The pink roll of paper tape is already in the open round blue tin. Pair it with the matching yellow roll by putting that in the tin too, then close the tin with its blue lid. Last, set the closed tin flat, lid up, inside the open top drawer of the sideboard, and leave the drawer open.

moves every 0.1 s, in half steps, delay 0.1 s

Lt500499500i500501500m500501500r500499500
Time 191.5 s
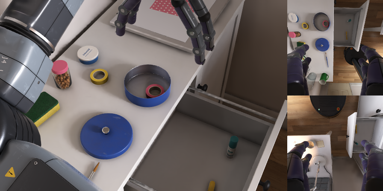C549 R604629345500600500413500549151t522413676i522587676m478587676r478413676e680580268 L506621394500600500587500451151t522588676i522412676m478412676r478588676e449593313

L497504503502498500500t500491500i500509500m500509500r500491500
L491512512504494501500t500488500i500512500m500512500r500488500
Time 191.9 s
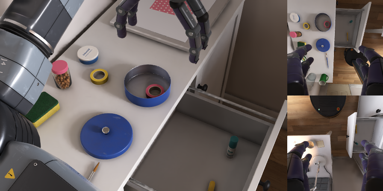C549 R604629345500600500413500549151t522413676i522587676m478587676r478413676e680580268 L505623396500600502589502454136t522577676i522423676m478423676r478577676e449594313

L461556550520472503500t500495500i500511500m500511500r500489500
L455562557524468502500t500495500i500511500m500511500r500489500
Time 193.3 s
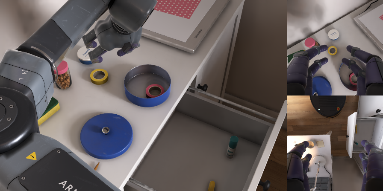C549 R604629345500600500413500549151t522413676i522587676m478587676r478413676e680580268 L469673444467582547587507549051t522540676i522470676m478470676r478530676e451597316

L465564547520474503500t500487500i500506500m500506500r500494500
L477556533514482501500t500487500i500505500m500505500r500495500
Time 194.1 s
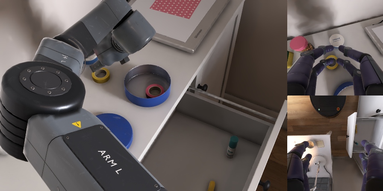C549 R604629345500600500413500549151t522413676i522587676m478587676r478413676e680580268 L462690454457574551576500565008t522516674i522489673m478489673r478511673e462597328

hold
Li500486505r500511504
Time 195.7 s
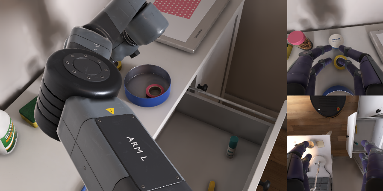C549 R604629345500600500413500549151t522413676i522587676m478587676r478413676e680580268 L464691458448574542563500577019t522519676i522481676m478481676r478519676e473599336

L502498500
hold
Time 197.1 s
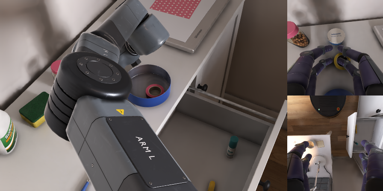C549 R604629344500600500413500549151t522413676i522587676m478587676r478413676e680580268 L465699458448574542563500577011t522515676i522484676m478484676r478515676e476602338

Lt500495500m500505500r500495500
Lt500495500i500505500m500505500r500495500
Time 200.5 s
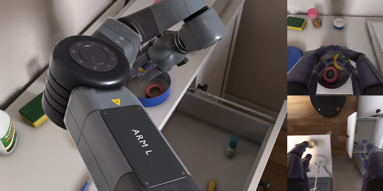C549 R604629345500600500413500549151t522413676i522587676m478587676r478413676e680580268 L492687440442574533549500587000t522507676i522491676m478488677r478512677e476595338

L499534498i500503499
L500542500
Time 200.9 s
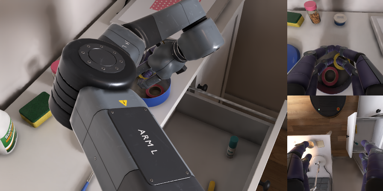C549 R604629345500600500413500549151t522413676i522587676m478587676r478413676e680580268 L492695440441574533549500587000t522507676i522491676m478488677r478512677e478597339

L500516498i500503498
L500506500
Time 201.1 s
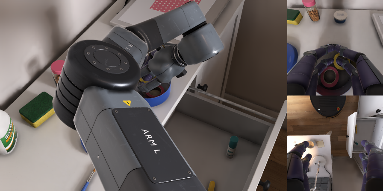C549 R604629345500600500413500549151t522413676i522587676m478587676r478413676e680580268 L492698440441574533549500587000t522507676i522491676m478488677r478512677e480598340

Lt500501499i500500499m500504498r500497498
Lt500507500i500495500m500499499r500502499
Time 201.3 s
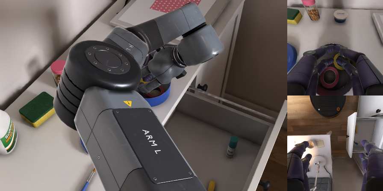C549 R604629345500600500413500549151t522413676i522587676m478587676r478413676e680580268 L492698440442574533549500587000t522507676i522491675m478488677r478512677e480599340

Lt500510500i500492500m500495499r500505499
Li500493501r500505500
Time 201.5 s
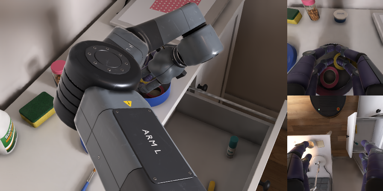C549 R604629345500600500413500549151t522413676i522587676m478587676r478413676e680580268 L492698440442574533549500587003t522511675i522489675m478487676r478513676e480599340

Lm500496500
hold
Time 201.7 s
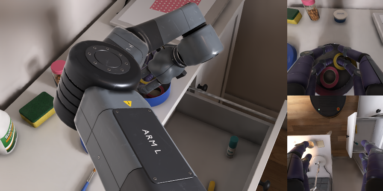C549 R604629345500600500413500549151t522413676i522587676m478587676r478413676e680580268 L492698440442574533549500587014t522517676i522484675m478484676r478516676e480599340

hold
L500488500
L500474498
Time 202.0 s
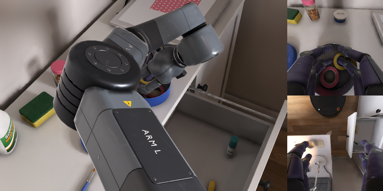C549 R604629345500600500413500549151t522413676i522587676m478587676r478413676e680580268 L492698440442574533549500587015t522517675i522483676m478483676r478517676e480599340

L498458493499500498500
L492446483495502495500t500505500i500495500m500495500r500505500
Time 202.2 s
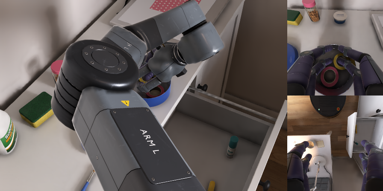C549 R604629345500600500413500549151t522413676i522587676m478587676r478413676e680580268 L492696440442574533549500587015t522517676i522483676m478483676r478517676e479598339

L480452464489508487500t500513500i500486500m500487500r500513500
L467466442485512480500t500520500i500479500m500479500r500520500
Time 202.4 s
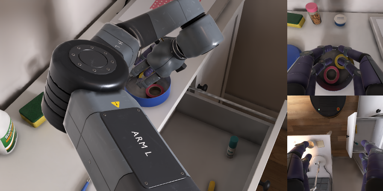C549 R604629345500600500413500549151t522413676i522587676m478587676r478413676e680580268 L491690439443576533550500587017t522518676i522483676m478482676r478518676e474596337

L457482425478514474500t500524500i500474500m500474500r500525500e410502422
L455494417474516471500t500526500i500473500m500473500r500527500
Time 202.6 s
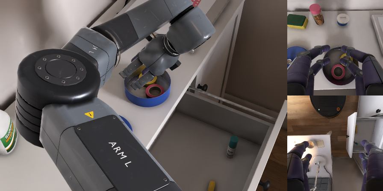C549 R605629345500600500413500549151t522413676i522587676m478587676r478413676e680580268 L488686432451582531554501584039t522530676i522472676m478472676r478528676e464595329

L453500410473518466500t500526500i500472500m500472500r500528500
L450500405469520466500t500526500i500472500m500472500r500528500
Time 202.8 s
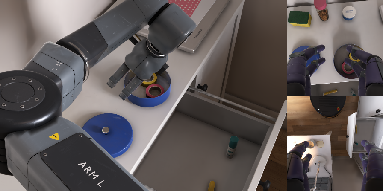C549 R604629345500600500413500549151t522413676i522587676m478587676r478413676e680580268 L483685423462589525560503580071t522546676i522456676m478455676r478544676e454597320

L449498407469520466500t500525500i500472499m500472499r500528499e445540406
L452502412471518466500t500523500i500474499m500474499r500526499
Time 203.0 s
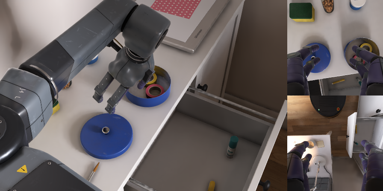C549 R604629345500600500413500549151t522413676i522587676m478587676r478413676e680580268 L478685412476595518566503575105t522563676i522438677m478438677r478562677e446600309

L463512425476514471500t500513500
L469520443481510479500t500508500m500492500
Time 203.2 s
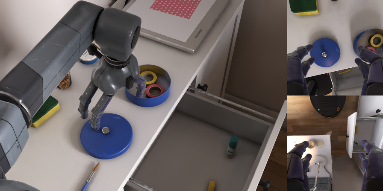C549 R604629344500600500413500549151t522413676i522587676m478587676r478413676e680580268 L474685402489599509572501569139t522579676i522421676m478420676r478579676e441605299

L482522467488506489500t500506499
L493520486495502495500t500504499
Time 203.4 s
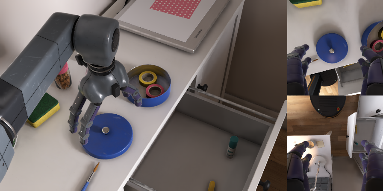C549 R604629344500600500413500549151t522413676i522587676m478587676r478413676e680580268 L470687395498600503575500566151t522585676i522412676m478412675r478588676e439607294

L499512496t500501500
L499504498498500500500
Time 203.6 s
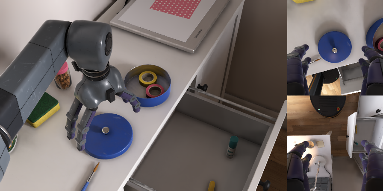C549 R604629345500600500413500549151t522413676i522587676m478587676r478413676e680580268 L470690394500600501576499565151t522589675i522412676m478412676r478588676e438607293

hold
Lt500499500
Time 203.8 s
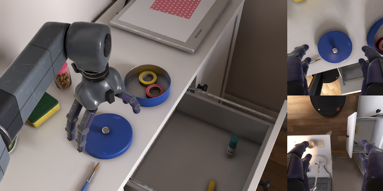C549 R604629345500600500413500549151t522413676i522587676m478587676r478413676e680580268 L469690393500600500576500565151t522589676i522412676m478412676r478588676e439607293

hold
L500506500
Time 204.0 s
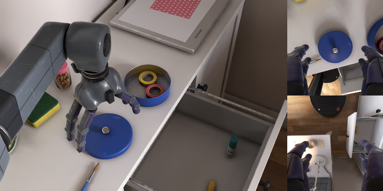C549 R604629345500600500413500549151t522413676i522587676m478587676r478413676e680580268 L469690393500600500576500565151t522588676i522412676m478412676r478588676e439607293

L500514500
L500528500
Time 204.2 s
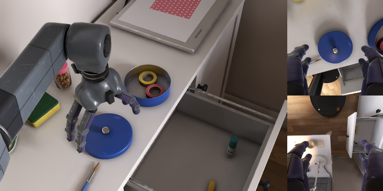C549 R604629345500600500413500549151t522413676i522587676m478587676r478413676e680580268 L469691393500600500576500565151t522588676i522412676m478412676r478588676e439607293

L500540500e504504509
L500540500e504504509
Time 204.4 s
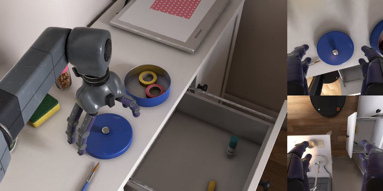C549 R604629345500600500413500549151t522413676i522587676m478587676r478413676e680580268 L469695393500600500576500565151t522588676i522412676m478412676r478588676e439607294

L500534500e502500507
L500524498e502500507
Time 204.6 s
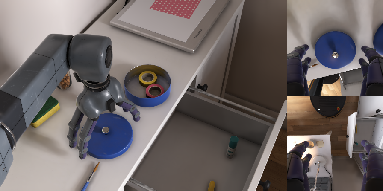C549 R604629345500600500413500549151t522413676i522587676m478587676r478413676e680580268 L469700393500600500576500565151t522588676i522412676m478412676r478588676e439607295

L500514498t500497500i500503500m500503500r500497500
L502506500t500489500i500512500m500511500r500489500
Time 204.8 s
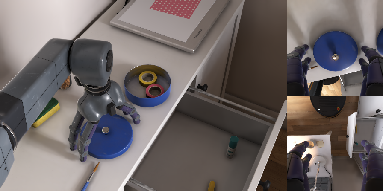C549 R604629345500600500413500549151t522413676i522587676m478587676r478413676e680580268 L469702393500600500576500565151t522587676i522412676m478412676r478588676e440607296

L500504500t500488500i500513500m500512500r500488500
Lt500490500i500512500m500511500r500489500
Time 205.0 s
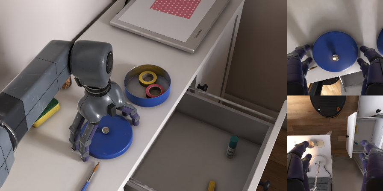C549 R604629345500600500413500549151t522413676i522587676m478587676r478413676e680580268 L469703393500600500576500565141t522580676i522420676m478420676r478580676e440607296

Lt500494500i500505500m500504500r500496500
Lt500502501i500505501m500504501r500495501
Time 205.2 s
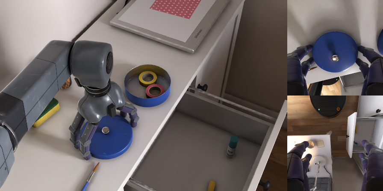C549 R604629345500600500413500549151t522413676i522587676m478587676r478413676e680580268 L469703393500600500576500565131t522576676i522425676m478424676r478576676e440607296

Lt500488504i500528503m500527503r500473503
Lt500472504i500549500m500549500r500451500
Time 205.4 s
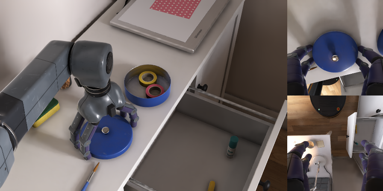C549 R604629345500600500413500549151t522413676i522587676m478587676r478413676e680580268 L469703393500600500576500565132t522576676i522426676m478425676r478576676e440607296

Lt500463502i500558496m500557496r500440496
Lr500440496
L500492500r500440496
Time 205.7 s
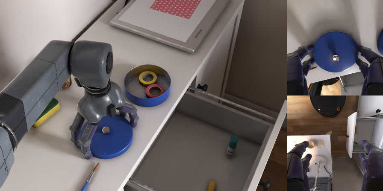C549 R604629345500600500413500549151t522413676i522587676m478587676r478413676e680580268 L469703393500600500576500565127t522575677i522429677m478428677r478575676e440607296

L500482500
L503464503
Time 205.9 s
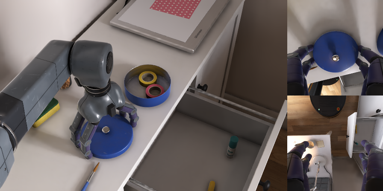C549 R604629345500600500413500549151t522413676i522587676m478587676r478413676e680580268 L469702393500600500576500565127t523575678i522429677m478428677r478575676e440607296

L507448506500498500500
L515448520500494500500
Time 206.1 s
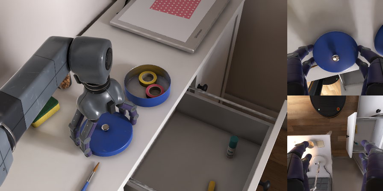C549 R604629345500600500413500549151t522413676i522587676m478587676r478413676e680580268 L469699394500600500576500565127t523575678i522429677m478428677r478575676e439607295

L525460539500490500500
L540476562498486500500
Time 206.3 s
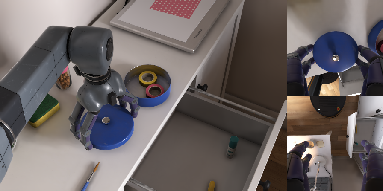C549 R604629344500600500413500549151t522413676i522587676m478587676r478413676e680580268 L471693396501600500574499567127t523575678i522429677m478428677r478575676e440606296

L551490577498482501500
L555494584500480502500
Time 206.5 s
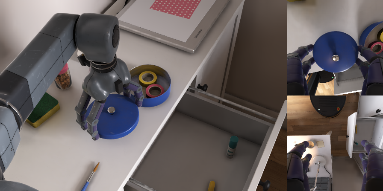C549 R604629344500600500413500549151t522413676i522587676m478587676r478413676e680580268 L475690402501600500571500571127t523575678i522429677m478428677r478575676e443603303

L557496584502480500500
L556496582502482500500
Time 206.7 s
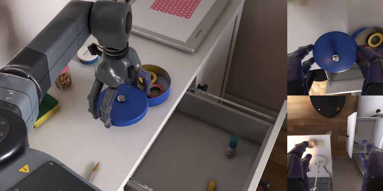C549 R604629345500600500413500549151t522413676i522587676m478587676r478413676e680580268 L481689412500600499565501576127t523575678i522429677m478428677r478575676e449600314

L552498579502482500500
L548502572502482500500
